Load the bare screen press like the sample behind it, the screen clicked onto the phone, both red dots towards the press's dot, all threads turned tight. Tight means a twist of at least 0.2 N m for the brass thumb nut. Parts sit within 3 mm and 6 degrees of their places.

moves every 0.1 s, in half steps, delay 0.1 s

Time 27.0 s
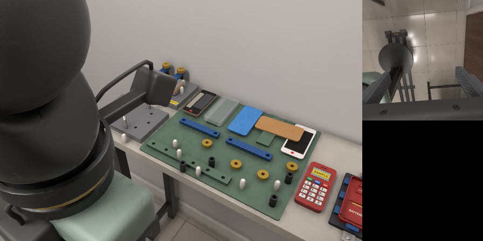C541 R480571284500600500582500443110e390503283

hold
B505500500
B518500500
B533500500
B546500500
B552500499
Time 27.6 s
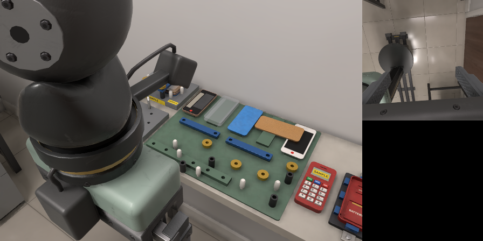C541 R485571292500600500582500443110e394503289

B551500499
B543501500
B529501500
B512500500
hold
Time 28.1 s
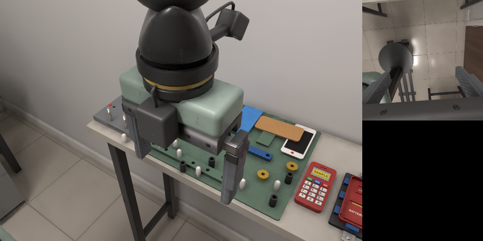C541 R498571311500600500582500443110e408503309

hold
hold
hold
hold
R502514503
R507532507
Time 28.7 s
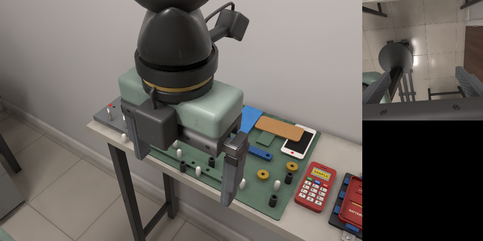C541 R498571310500600500582500443110e408503309

R524552520
R539564534
R552566546
R558562554500500500460
R562556557500500500460
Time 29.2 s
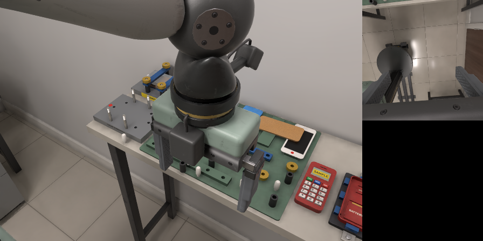C541 R506585317500600500582500443110e418506309

R565552557500498500460
R566550559500498497460
R564550560500500497479
R564550560
R566550559
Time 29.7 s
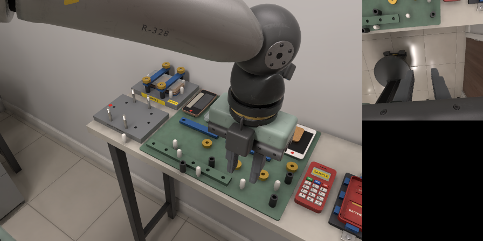C541 R523600333500600500582500443028e439514313

R565552557
R562552557
R562556557
R559560552
R550564543
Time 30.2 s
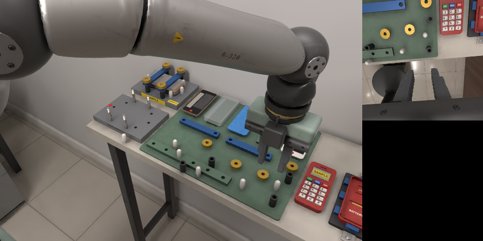C541 R541614349500600500582500443028e459530321

R537562532
R521548519
R509530509
R504514502
R500504500500498500500
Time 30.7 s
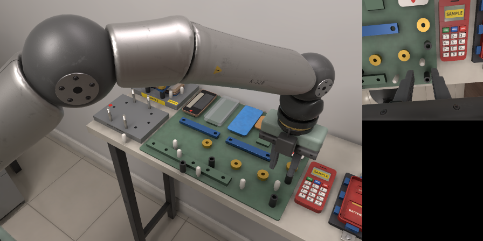C541 R549629357500600500582500443028e469542326

hold
R500500500500500500500
R502500499
hold
hold
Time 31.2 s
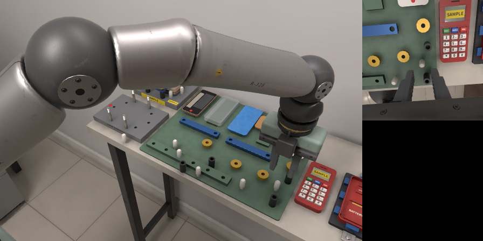C541 R550629357500600500582500443028e469542327

hold
R498516501
R498534501e508512494
R500550503
R500556500500502500500
R498544501
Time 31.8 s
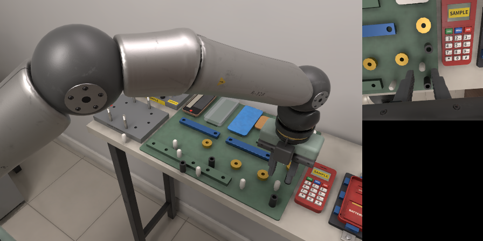C541 R549636357500600500582500443028e471545326

R500528500
R500512500
hold
hold
R500500500500500500472
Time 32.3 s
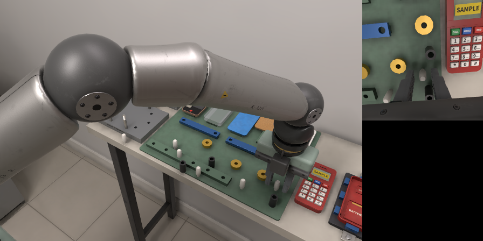C541 R549643357500600500582500443028e472547327

R500500500
hold
hold
hold
hold
R500484500
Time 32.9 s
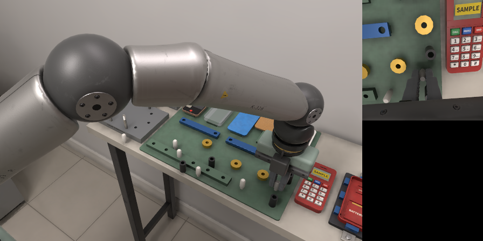C541 R549643357500600500582500443010e472547327

R495466503
R472450520
R449446539
R431450551
R423464557
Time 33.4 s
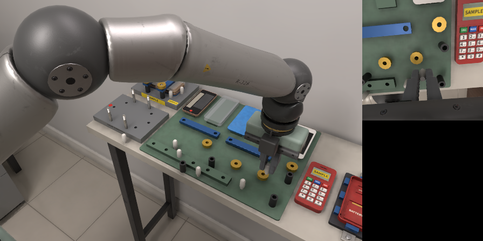C541 R542632363500600500582500443010e467540328

R418474560
R417480563
R417484563
R415488563
R415490563
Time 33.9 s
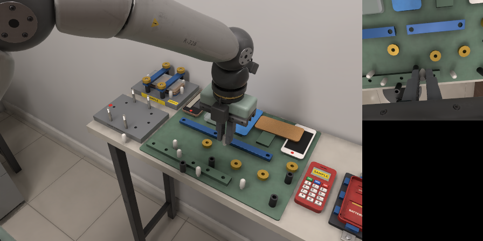C541 R519625380500600500582500443010e453527333

R416492562
R417494563
R415496563
R415498563
R417500563e474490518
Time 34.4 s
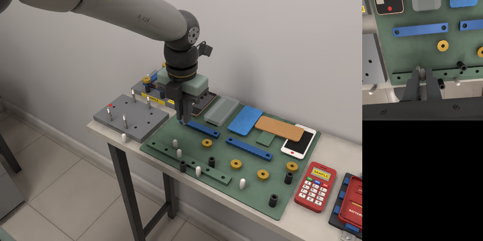C541 R495624397500600500582500443010e441521340

R417502563
R416506562
R415508563
R416508562
R416512562
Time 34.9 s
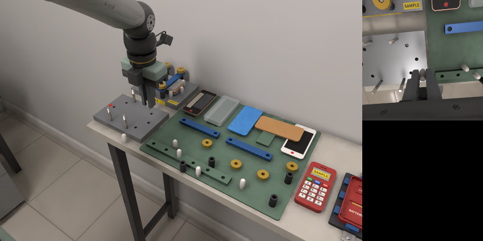C541 R472625414500600500582500443010e434519346

R417516563
R419520562
R421526558
R431536551
R446542541
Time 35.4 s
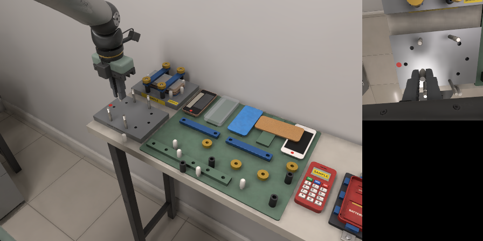C541 R450631430500600499582500443010e427522357

R468536525
R489526508
R500514500
hold
hold
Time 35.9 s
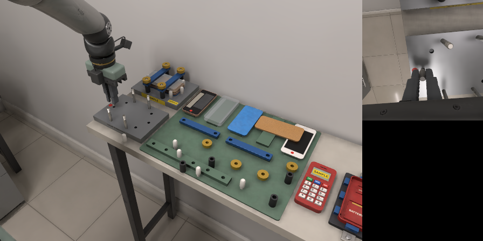C541 R444638435500600500582500443010e426526364

hold
R500500500
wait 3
R499502498
R499506498
R502508499
R502510499
R500512500
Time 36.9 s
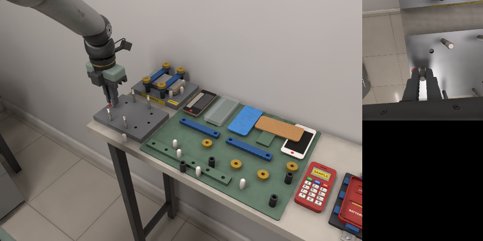C541 R444639435500600500582500443010e426526364

R500514500
R500514500
R500516500
R500518500
R500516500
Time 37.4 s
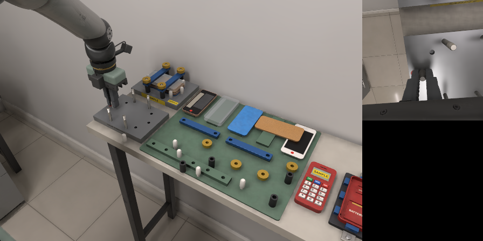C541 R444642435500600500582500443010e427527365

hold
hold
R500508500
R500502500500500500510
hold
hold
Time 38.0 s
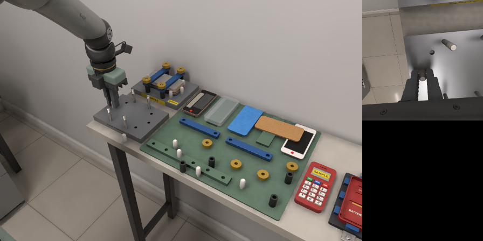C541 R444642435500600500582500443020e427527365

R500500500
R500496500
R500482500
R500464497
R506442484
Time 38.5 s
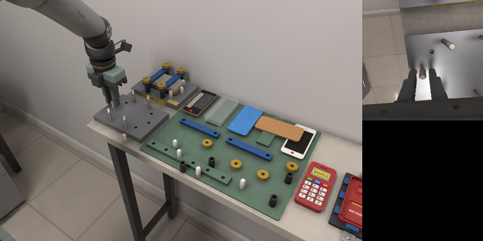C541 R444639434500600500582500443020e426527365

R513430466500500500508
R524444437
R532470414
R535494404
R534512403
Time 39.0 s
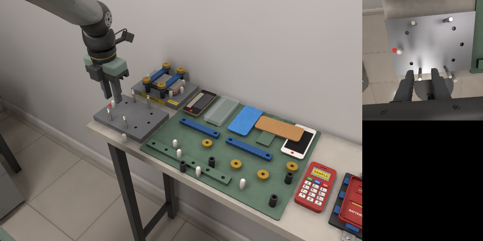C541 R450626419500600500582500443028e423517351

R530528415
R526538430
R516538457
R507530478
R501516494
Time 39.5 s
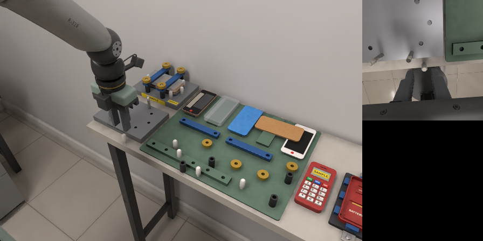C541 R456634401500600500582500443028e425513342

hold
R500500500
hold
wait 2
R500518500e515508504
R500536500
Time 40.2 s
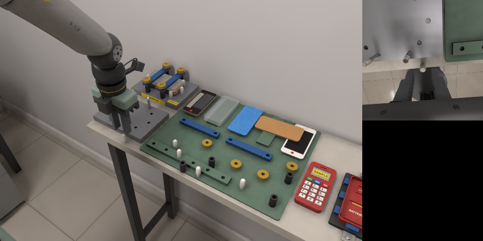C541 R456636400500600500582500443028e425514343

R502538499
R500530500
R499518498
hold
hold
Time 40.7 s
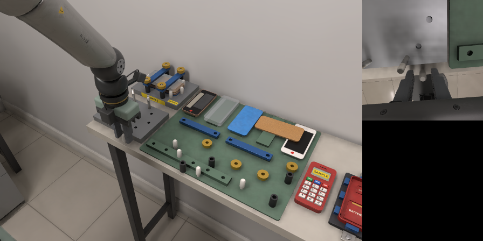C541 R456644400500600500582500443028e430517346

R502498499500500500472
hold
R500500500
hold
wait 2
R500482500
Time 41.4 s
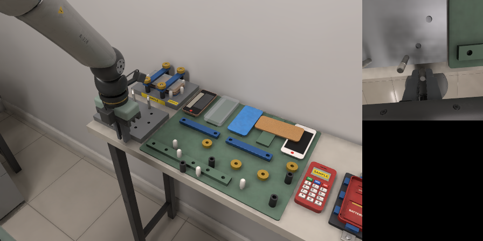C541 R456644400500600500582500443010e430517346

R501462502
R501434504
R499416516500502500500
R493424546500506500500
R492448579500510500500
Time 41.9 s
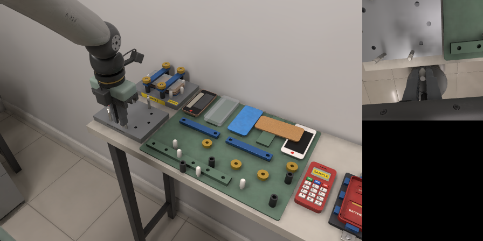C541 R456628402500600500581500442010e424513340

R492476599500512500500
R491496605500512500500
R491518605500514500500
R492536596500512500500
R493554576502510499500
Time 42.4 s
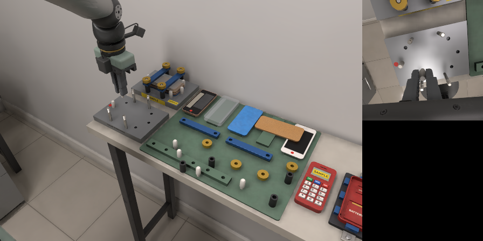C541 R454626429500600499574500433010e426520354

R495562552
R497550527503504500500
R499532508
R500516500500500500500
hold
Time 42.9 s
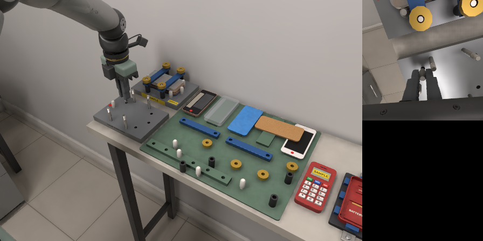C541 R452638439500600500571500429010e429530367

hold
R502498499
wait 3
R500502500
R500506500
R500510500
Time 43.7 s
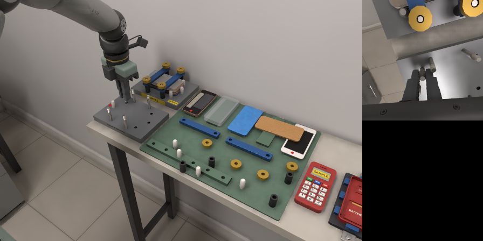C541 R453638439500600500571500429010e430530367

R500510500
R500510500
R500514500
R500514500
R500516500
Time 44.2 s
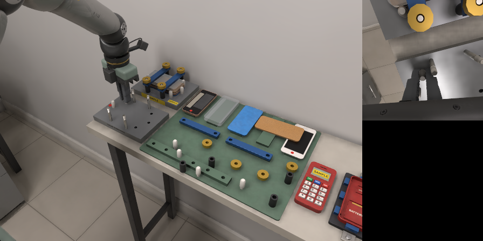C541 R453641439500600500571500429010e430531368

R500516500
R500514500
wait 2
R500508500
R500502500500500500510
hold
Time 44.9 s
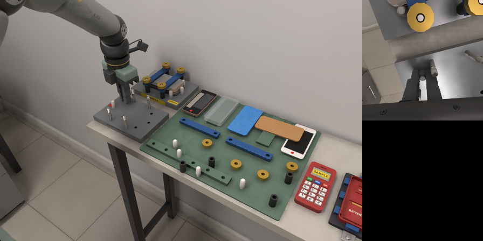C541 R453641439500600500571500429010e430531368

hold
hold
R500496500
R500482500
R502462499
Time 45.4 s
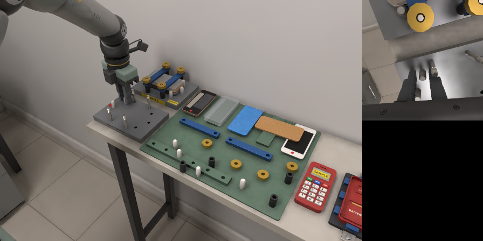C541 R453641439500600500571500429020e430531368

R503438498
R507428493
R528452463500496500500
R553484433500492500508
R567502418500492500500
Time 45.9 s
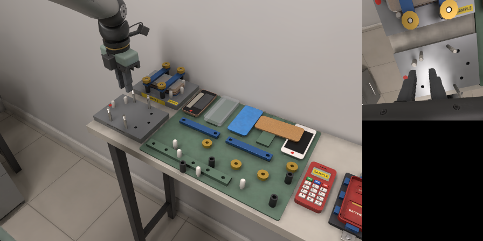C541 R457627433500600500572500431021e428525361

R567508418498492501500e530486452
R569512417498490501500
R569514417500490500500
R566514417500492500500
R566514417500492500500
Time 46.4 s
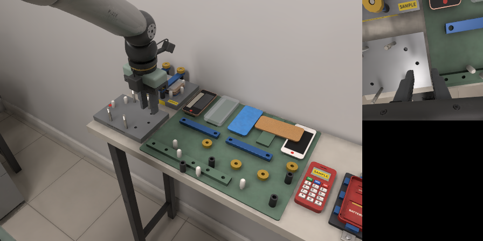C541 R476630411500600500578500438028e435521348

R564516421500492500500
R556516431500492500500
R541514451
R524512471499498498500
R511506488499498498500
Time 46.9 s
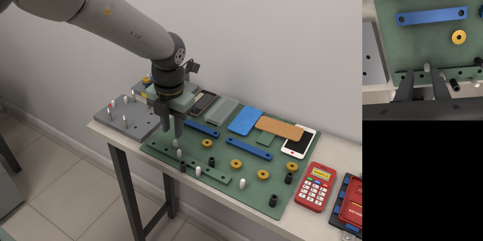C541 R491634393500600501582501442028e442521340

hold
R500500500
hold
hold
R500518500
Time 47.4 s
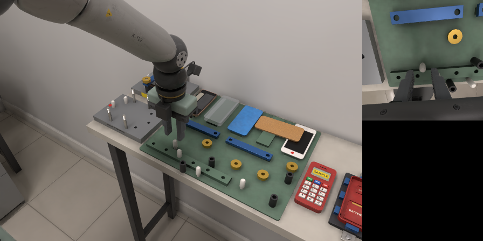C541 R491635392500600500582500443028e442521339

R500536500
R500540500
R500530500
R499516498
hold
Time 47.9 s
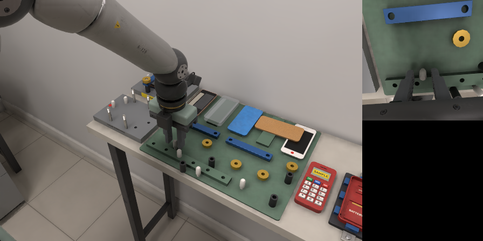C541 R491643392500600500582500443028e445524341

hold
R500500500500500500472
hold
hold
hold
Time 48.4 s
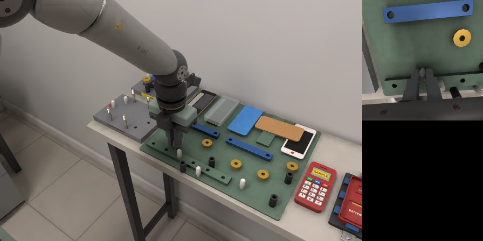C541 R491643392500600500582500443010e445524342

hold
hold
R500486500
R498468501
R484446512
R464434525500496500500
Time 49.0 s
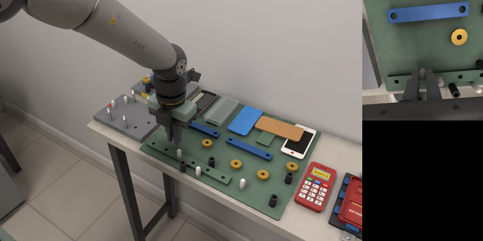C541 R491638392500600500582500443010e444523341

R444438539500494500500
R430454547498492501500
R422468553498492501500
R417476556500492500500
R417484556501492502500
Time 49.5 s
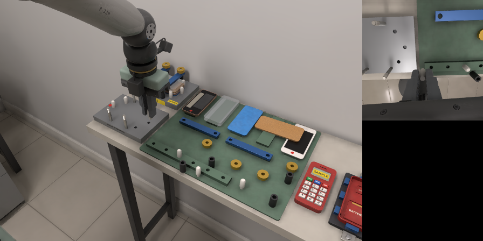C541 R473624404500600500586500448010e432516341

R419490555501492502500e480498517
R417498556500492500500e483502522
R417506556500492500500
R422520555500490500500
R431534548500492500500
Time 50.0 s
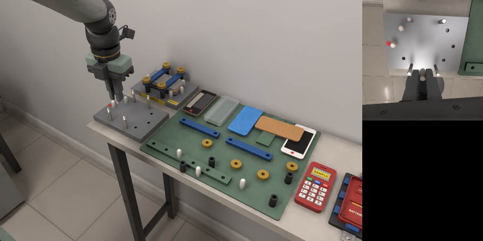C541 R450624419500600500589500455010e426516347

R456554528
R484564509
R500552500
R503532500
R502514499
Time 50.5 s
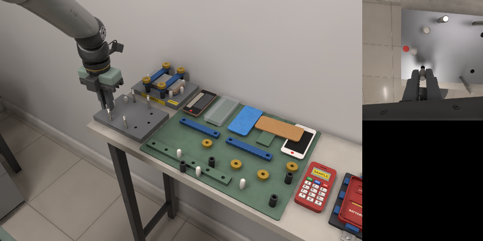C541 R442637425500600500591500458010e426521356

hold
hold
R500500500
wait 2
R500502500
R500506500
R500508500
R500510500
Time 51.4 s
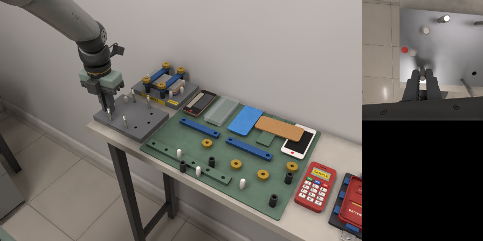C541 R443639424500600500591500458010e427522357

R500512500
R500514500
R500516500
R500518500
R500520500
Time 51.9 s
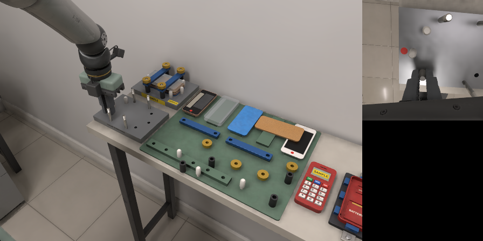C541 R442641424500600500591500458010e428523358

R500518500
R501500502
R500500500
hold
hold
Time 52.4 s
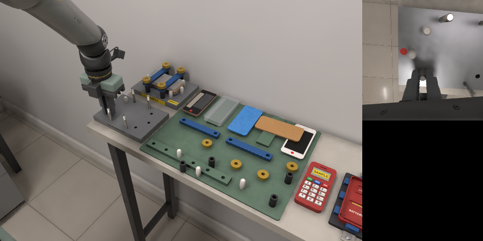C541 R442641424500600500591500458010e428523358

hold
hold
R500500500500500500510
hold
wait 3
R500490500
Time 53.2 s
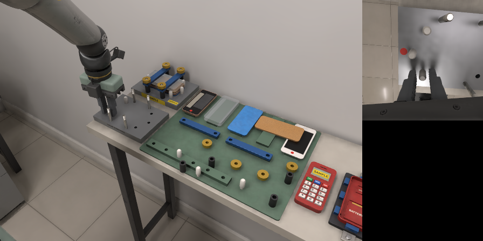C541 R442641424500600500591500458020e428523358

R500474500
R500450500
R502430499
R520442483
R548470461500500500508
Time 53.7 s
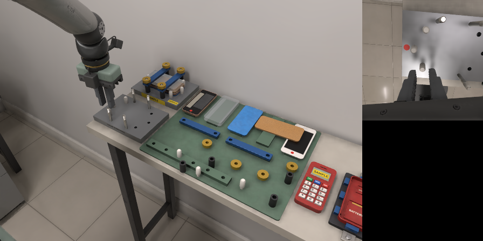C541 R442631424500600500591500458020e425519354

R568494444
R577502439
R578508437
R580510436
R579510435
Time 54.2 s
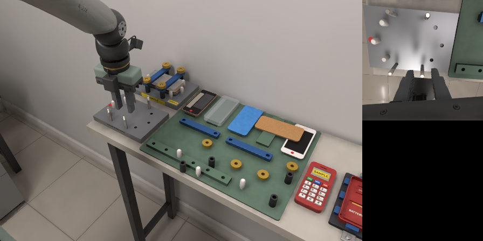C541 R460628410500600500591500458028e429516344

R579510435
R578512437
R578514437
R573516441
R567514446
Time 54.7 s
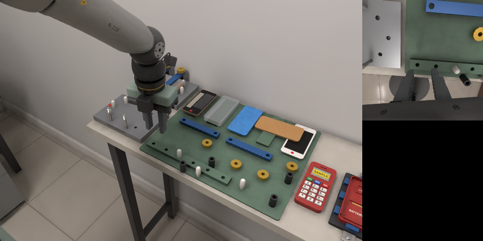C541 R482631393500600500591500458028e437517337

R550512460e529510479
R532510475e521508485
R515508487
R505504497
hold
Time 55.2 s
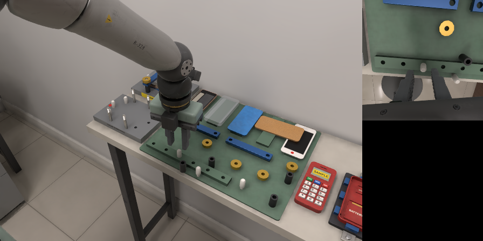C541 R494634383500600500591500458028e443520333

hold
hold
R500518500
R499536498
R500538500
R500528500500498500500
